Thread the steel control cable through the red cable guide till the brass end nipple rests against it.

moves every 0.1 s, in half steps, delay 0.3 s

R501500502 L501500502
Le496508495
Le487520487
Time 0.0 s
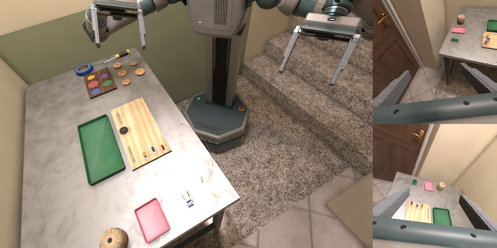C552 R441575392512546412410468470128e380601484 L581598363458564435418504557128e675601432

Le481536481
R499502503 Le475542477
R499502504 Le470546474
Le468548473
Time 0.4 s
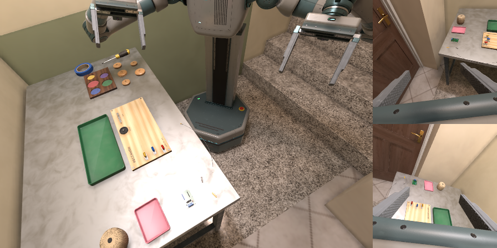C552 R441575392512546412410468470128e380601484 L581598363458564436418504557128e674603432

L496502501500500500460e465542470
L477514495506496500460e474510465
L457530485515492499460e477476455
L440542478521490499460e457478434
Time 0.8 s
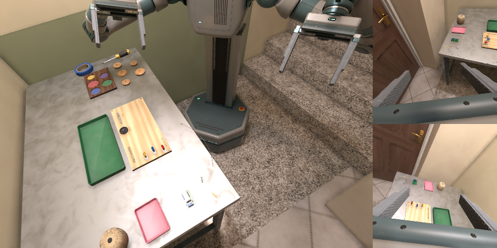C552 R441575392512546412410468470128e380601484 L581598363458564436418503557128e670610427

L428552473525488500460e423506414
L414558469529486499478e394528396
L404566464531484498500e386512399
L395570463532482496500e395490406
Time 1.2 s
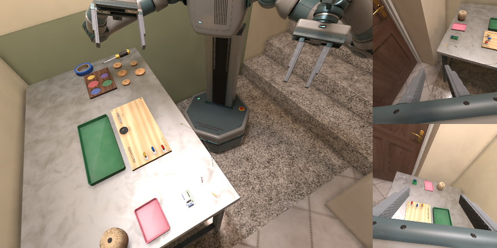C552 R441575392512546412410468471128e380601484 L574603361461570440415499553039e664610420

L395574463534478495500e405472418
L396576465534478495500e408466425
R501500502 L398580464534476495500e408468433
L400582464532476496500e398486441
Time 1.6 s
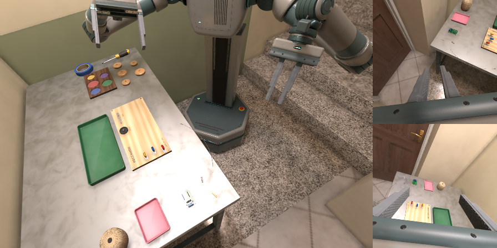C552 R441576392512546412410468471128e380601484 L557615354468581451410491544028e646612403

L401584463532476494500e389492446
L402588465531476492500e383500452
L405590466531476492500
L408594469530476490500e379508466
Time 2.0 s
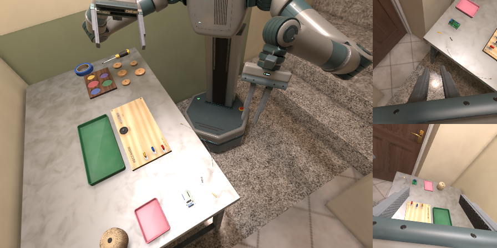C552 R441575392512546412410468471128e380601484 L537630347479592466404487526028e624607388

L413600472530474490500e379506473
L419606472528474489500e380510481
L431614476528472489500e383522490
L446624484527472487500
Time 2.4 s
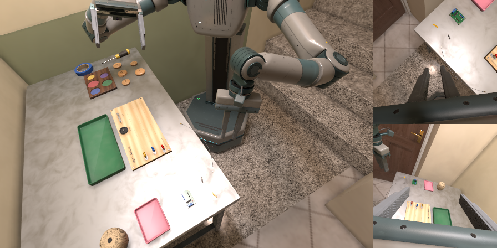C552 R441576392512546412410468471128e380601484 L521646341489598482401491510028e603607382

L466608492522478489500
L482570497
hold
L501508502500498500500
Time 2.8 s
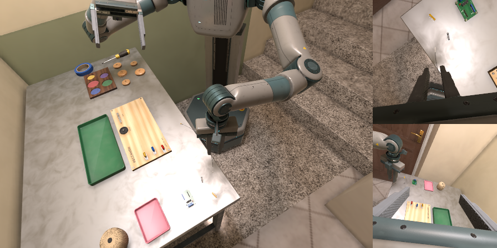C552 R441576392512546412410468471128e380601484 L511663338498600497400498494028e588610381

hold
hold
hold
L503522501499500503486
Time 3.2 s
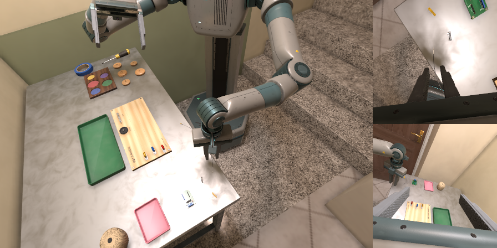C552 R441575392512546412410468470128e380601484 L510669337501600500400501491028e582612381

L504540501
L504546501
L503532501
hold
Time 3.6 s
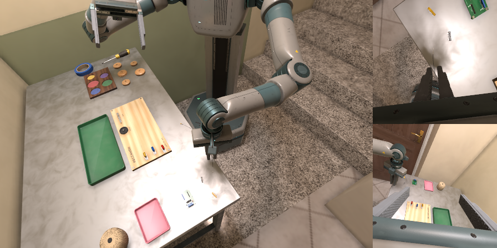C552 R441575392512546412410468470128e380601484 L510671337500600500400500491014e581613381

L501506502
L501506502500500500486
hold
L501506502
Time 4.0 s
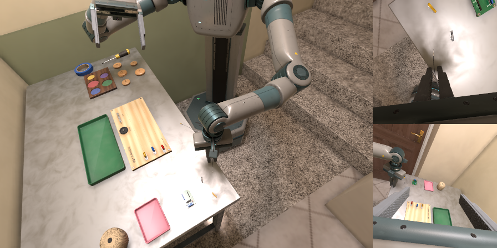C552 R441575392512546412410468470128e380601484 L510675337500600500400500491014e582616382

hold
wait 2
L501494504493514504500
L500480506487530506500
L501470508481540506500
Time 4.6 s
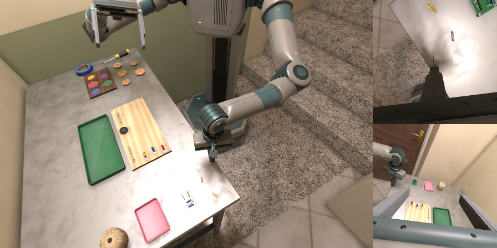C552 R441575392512546412410468470128e380601484 L510675337500600500400500491000e582616382

L499466509481544506500
R501500504 L497472509482544504500
L494476508484546503500
L494480506485546501500
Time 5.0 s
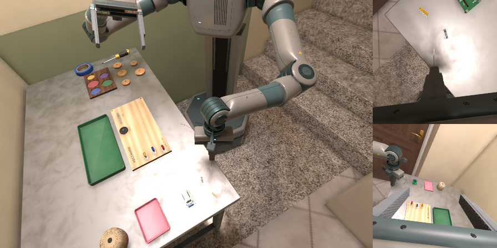C552 R441575392512546412410468470128e380601484 L510672338496600492400497507000e586615382

L492484507487546498500
L489488506489546497500
L487490504491546497500
L484490503490546495500
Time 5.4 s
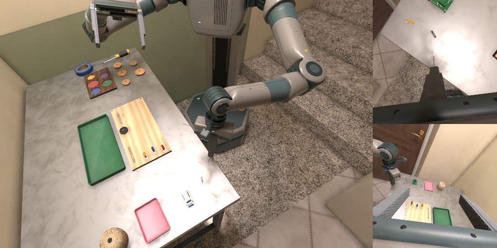C552 R441575392512546412410468470128e379601484 L509668339492598484406498535000e592613382

L482490502488546496500
L478492503488546496500
L477492501488546496500
L475494500489546493500
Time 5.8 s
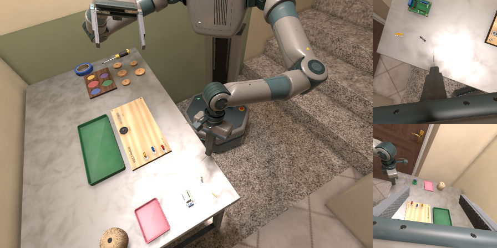C552 R441575392512546412410468470128e379601484 L507666340489598481419503559000e593612381

L473494501487546494500
L472494499489544491500
L470492499487544492500
L470494497489546491500
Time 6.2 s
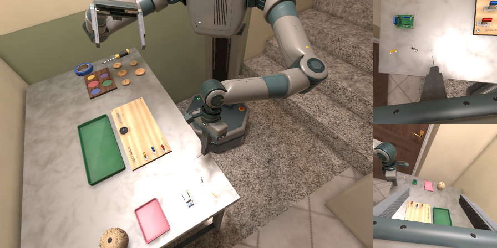C552 R441575392512546412410468470128e379601484 L502665340487596477439510578000e592610381

L468496500489546491500
L470494497489546491500
L468494498489546491500
L467496496489546491500
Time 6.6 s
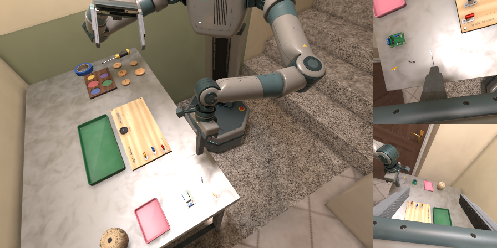C552 R441575392512546412410468470128e379601484 L497664339485595474463519591000e589608380

L466498499491546490500
L465498497491544490500
L467496496491544490500
L467498496491546490500
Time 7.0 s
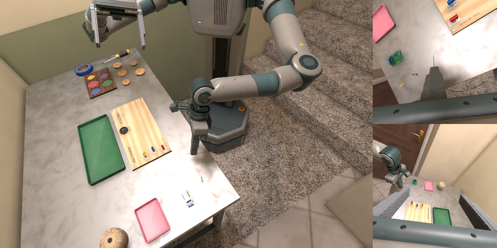C552 R441575392512546412410468470128e379601484 L491663338483595472490526596000e585605379

L467500496491546490500
L467502496492546490500
L465504495495546491500
L464508493496548493500
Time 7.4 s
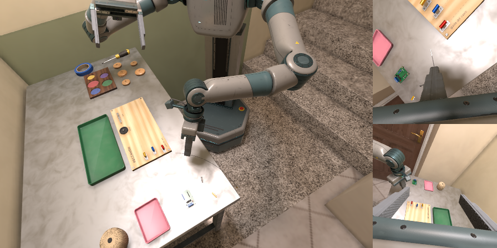C552 R441575392512546412410468470128e379601484 L485662338481594472518531593000e581603379

L463514491498548494500
L463516491499548496500
L463518489501548496500
L460518488501548497500
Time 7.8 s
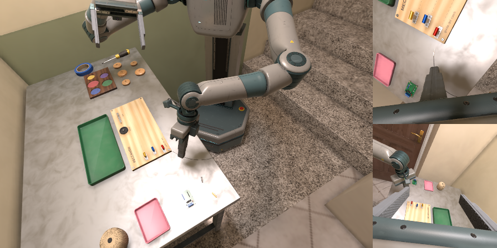C552 R441575392512546412410468471128e379601484 L479663336478594475545532583000e575602379

L463518489501544497500
L473514494500532500500
L489508497
hold
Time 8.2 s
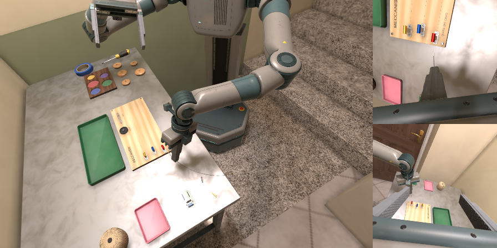C552 R441575392512546412410468471128e379601484 L472666334475595482568530567000e569602380

hold
hold
hold
hold
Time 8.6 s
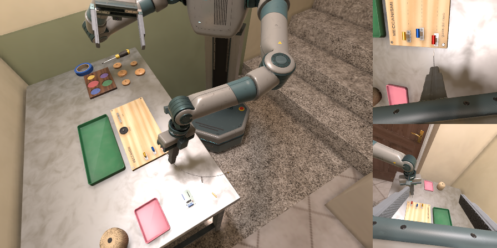C552 R441575392512546412410468470128e379601484 L470668333473595485574530560000e565602380

hold
L501500504
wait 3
L499500504
L498500507
